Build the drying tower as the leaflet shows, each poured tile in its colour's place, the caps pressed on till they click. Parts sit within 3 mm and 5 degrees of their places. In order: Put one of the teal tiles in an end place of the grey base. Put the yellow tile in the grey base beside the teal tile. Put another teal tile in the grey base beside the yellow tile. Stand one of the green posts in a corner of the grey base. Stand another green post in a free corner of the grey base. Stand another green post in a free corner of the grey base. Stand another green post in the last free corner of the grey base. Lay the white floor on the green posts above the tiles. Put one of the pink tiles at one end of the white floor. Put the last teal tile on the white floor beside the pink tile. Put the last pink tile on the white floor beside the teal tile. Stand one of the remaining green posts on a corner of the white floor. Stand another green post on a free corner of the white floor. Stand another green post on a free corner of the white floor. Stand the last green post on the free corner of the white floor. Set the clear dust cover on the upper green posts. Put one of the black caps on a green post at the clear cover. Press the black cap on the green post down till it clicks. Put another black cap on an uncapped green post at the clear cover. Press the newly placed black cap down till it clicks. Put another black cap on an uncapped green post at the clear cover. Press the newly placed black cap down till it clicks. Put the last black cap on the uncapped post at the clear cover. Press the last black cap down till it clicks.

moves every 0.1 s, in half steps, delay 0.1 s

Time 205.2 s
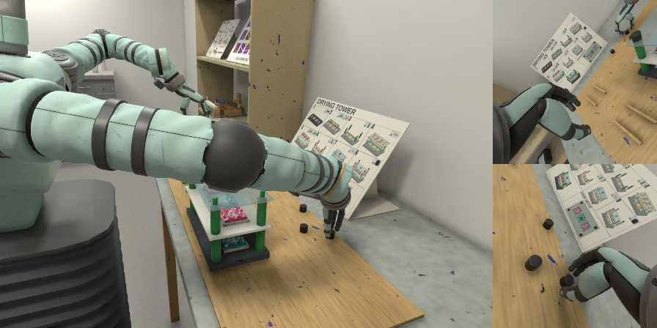C522 R555606410500600500559500581026t512521605i520559605m505559606e494534342 L461560490501600500402501481037t512486604i520436605m505436605e378505530

Rt500506500i500495500m500494500
Rt500506500i500495500m500494500
Rt500506500i500495500m500494500
Rt500501499i500495500m500499499
Rm500500499
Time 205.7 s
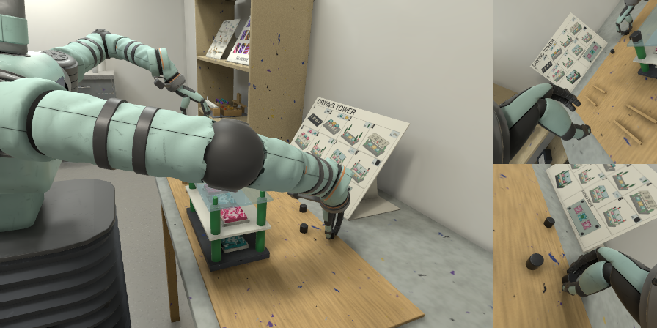C522 R555607410500600500559500581015t512525605i520552606m505553606e494534343 L461560490501600500402501481037t512486604i520436605m505436605e378505530

Rt501508498i500498499m500495498
R496494498t501514496i499497498m500493498
R492478497t501510498i499499499m500495499
R485458494t501510497i499497499m500495498
R467436486t501511497i499495499m499494498
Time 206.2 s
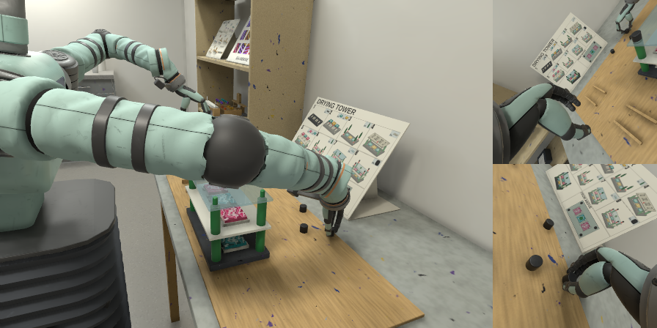C522 R554602409500600500559500581013t513527605i520553605m506553606e495530340 L461560490501600500402501481037t512486604i520436605m505436605e378505530

R448422478t501512496m499493497
R433418472t501513496i499494498m499492497
R427420468t501514496i499493498
R423424467t501515496m500492497
R419428467e470438444
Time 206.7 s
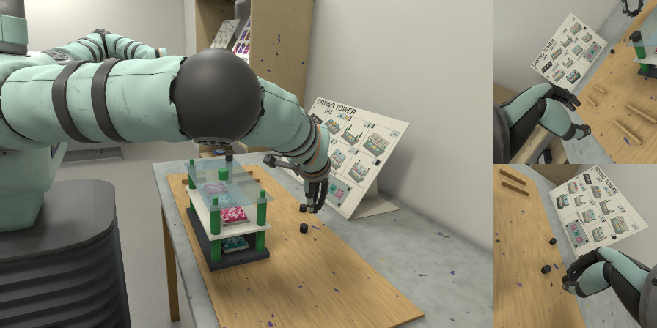C522 R537582402501600501559499581012t513528605i520552605m505552606e490510323 L461560490501600500402501481037t512486604i520436605m505436605e378505530

R417430466
R416434464
R418440464
R421450467498498504500
R440472475
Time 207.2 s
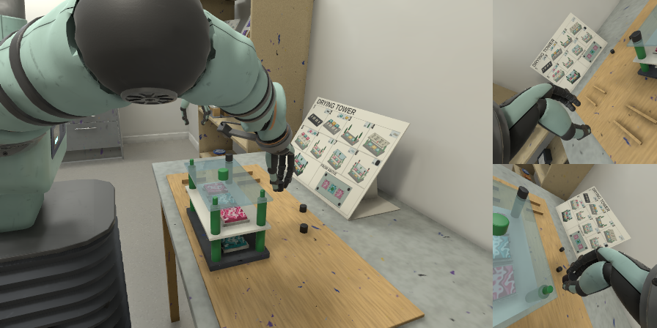C522 R513565392501600500559500581011t513528605i520552605m505552606e479498307 L461560489501600500402501481037t512486604i520436605m505436605e378505530

R463494486
R483502494
hold
hold
hold
